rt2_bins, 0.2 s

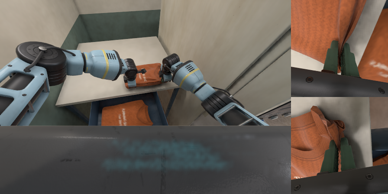R 625 -130 186, 29 5 -96, -94 -19 -29, 6. L 574 94 187, 30 6 -95, -94 -18 -30, 7. Base. Head 0 54. Camera 94 0 714, 58 0 -81, 0 -100 0

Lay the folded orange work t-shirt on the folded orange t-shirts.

0 119 135 130 128 128 128 246 119 135 130 128 128 128 244 128 128 128 128 128
